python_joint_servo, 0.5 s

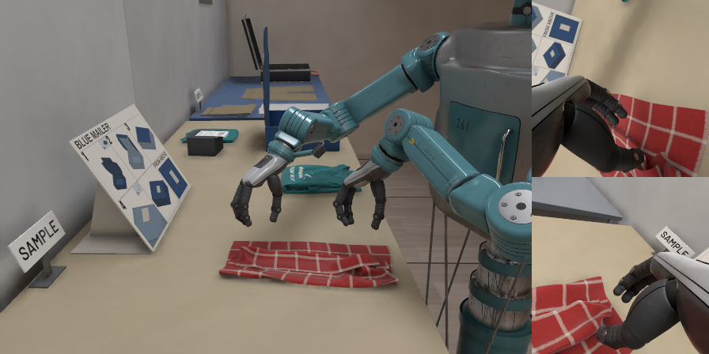R joints 55 29 -53 96 32 -67 47, 586 -105 92, 6 18 -98, 99 15 9, 46, tips 15 16 124, 21 77 125, 4 78 126. L joints 58 15 -73 117 34 -89 24, 383 -29 86, 9 22 -97, -51 85 14, 47, tips 15 -16 124, 21 -78 125, 4 -78 125. Torso joints 297. Base. Camera 829 747 503, -27 -90 -34, -95 30 -2
right.servo_j([0.955, 0.509, -0.926, 1.683, 0.554, -1.163, 0.816])
right.gripper.move(0.046)
right.move_thumb(0.015, 0.016, 0.124)
right.move_index(0.021, 0.077, 0.125)
right.move_middle(0.004, 0.078, 0.126)
left.servo_j([1.021, 0.260, -1.278, 2.049, 0.601, -1.557, 0.417])
left.gripper.move(0.047)
left.move_thumb(0.015, -0.016, 0.124)
left.move_index(0.021, -0.078, 0.125)
left.move_middle(0.004, -0.078, 0.125)
torso.move(0.297)
base.move(0.000, 0.000, 0.000)

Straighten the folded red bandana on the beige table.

right.servo_j([1.019, 0.464, -0.991, 1.568, 0.710, -1.054, 0.520])
right.gripper.move(0.035)
right.move_thumb(0.015, 0.022, 0.124)
right.move_index(0.021, 0.073, 0.125)
right.move_middle(0.004, 0.074, 0.125)
left.servo_j([1.046, 0.402, -1.203, 1.948, 0.910, -1.322, 0.018])
left.gripper.move(0.037)
left.move_thumb(0.015, -0.022, 0.124)
left.move_index(0.021, -0.074, 0.125)
left.move_middle(0.004, -0.076, 0.125)
